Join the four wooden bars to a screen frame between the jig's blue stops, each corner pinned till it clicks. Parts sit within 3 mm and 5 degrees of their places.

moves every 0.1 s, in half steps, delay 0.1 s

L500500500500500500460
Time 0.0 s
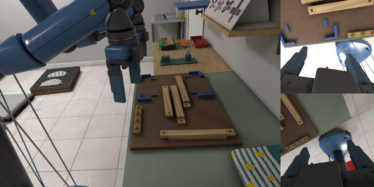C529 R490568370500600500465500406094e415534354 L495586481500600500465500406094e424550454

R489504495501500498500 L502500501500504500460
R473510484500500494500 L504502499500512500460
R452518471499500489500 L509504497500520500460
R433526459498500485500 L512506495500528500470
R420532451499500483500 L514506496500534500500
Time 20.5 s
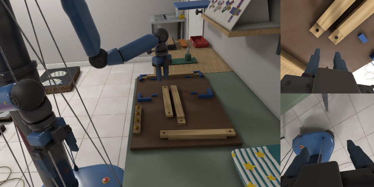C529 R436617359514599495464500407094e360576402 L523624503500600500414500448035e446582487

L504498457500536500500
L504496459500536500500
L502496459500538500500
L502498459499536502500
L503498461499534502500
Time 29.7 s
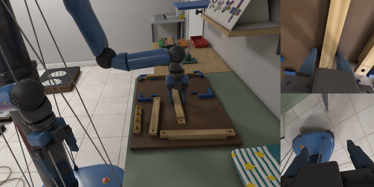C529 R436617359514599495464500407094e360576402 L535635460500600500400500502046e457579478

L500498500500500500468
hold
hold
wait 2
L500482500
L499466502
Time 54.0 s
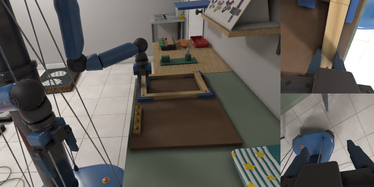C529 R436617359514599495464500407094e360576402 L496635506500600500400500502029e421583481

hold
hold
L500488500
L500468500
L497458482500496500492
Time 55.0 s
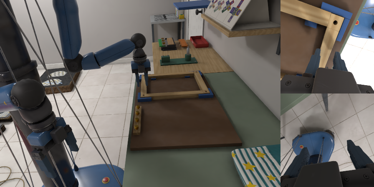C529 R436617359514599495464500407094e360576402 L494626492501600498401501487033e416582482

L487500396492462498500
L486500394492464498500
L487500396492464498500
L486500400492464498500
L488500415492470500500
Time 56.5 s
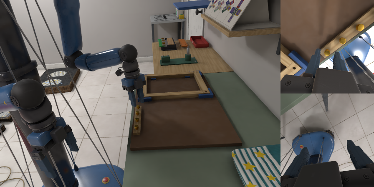C529 R436617359514599495464500407094e360576402 L489628450507599491421500439033e414582492

L500516500
L500508500
hold
hold
L500498500500500500467
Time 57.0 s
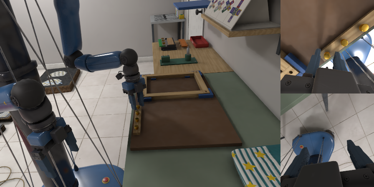C529 R436617359514599495464500407094e360576402 L489631450508599491421500439033e414582492

hold
hold
hold
hold
hold
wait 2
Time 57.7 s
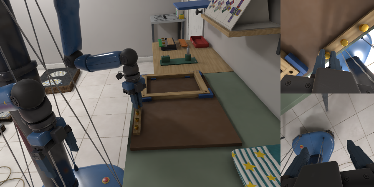C529 R436617359514599495464500407094e360576402 L489631450508599491421500439014e414582492

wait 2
L500482500
L503464503500498500500
L521460521500496500500
L543468540500492500500
L562482558500486500500
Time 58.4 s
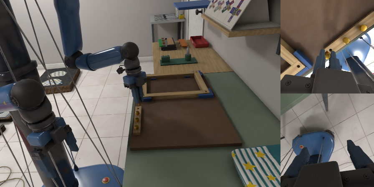C529 R436617359514599495464500407094e360576402 L492624453508599491422500437013e415582491

L575494572500478500500
L577500577500476500500
L579500578502476501500
L580500576502474499500
L580500576502474499500
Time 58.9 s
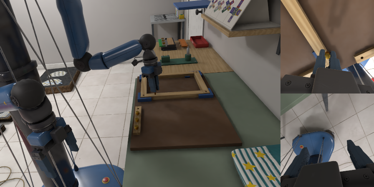C529 R436617359514599495464500407094e360576402 L513623473509599492437499422013e428584484

L579500578502476499500
L581500578500476500500
L582500576500474500500
L580500576502474499500
L580498576502474499500
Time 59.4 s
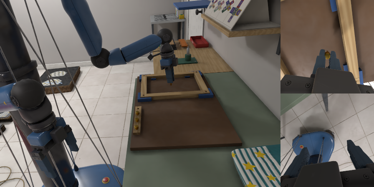C529 R436617359514599495464500407094e360576402 L534623494510599494457499410013e449582486

L580498576501476498500
L580498576500476500500
L580500576502476501500
L579500578502474499500
L578500575501474498500
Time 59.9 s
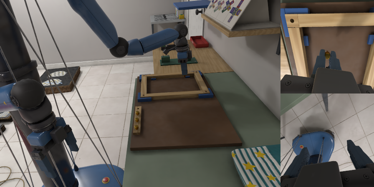C529 R436617359514599495464500407094e360576402 L556623516511599498479500402013e471573495

L573498570501476498500
L567498564501480498500
L552502549501488498500
L536504534
L518504516
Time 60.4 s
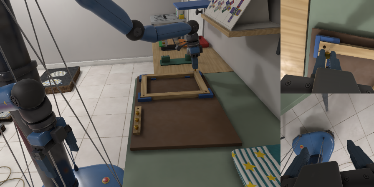C529 R436617359514599495464500407094e360576402 L573624533512599499497500400013e491557506

L505500504502500501500
hold
hold
hold
hold
L500504500
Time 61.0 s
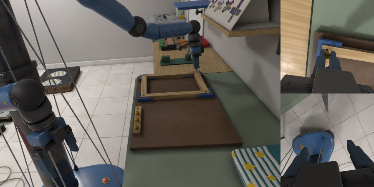C529 R436617358514599495464500407094e360576402 L575624534512599500497501400013e494553507

L500510500
L500514500
L500518500
L500522500
L498526499
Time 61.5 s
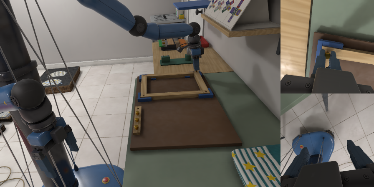C529 R436617359514599495464500407094e360576402 L575627534512599500497500400013e495552507

L498532499
L498530499
L496532499
hold
hold
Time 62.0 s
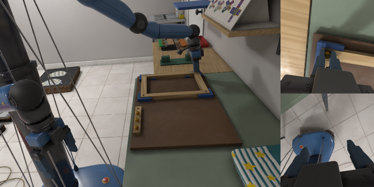C529 R435618358515599495464500407094e360576402 L575630534513599501497501400015e496550508

L496526499
hold
L496520499
L496512501
L496502501499500502510
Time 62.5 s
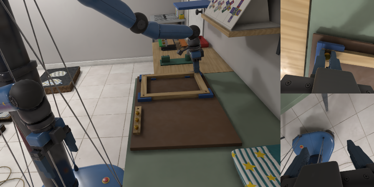C529 R435618358514599495464500407094e360576402 L575630534513599500497501400014e497550508

L496500499499500502509
L496498499
hold
hold
hold
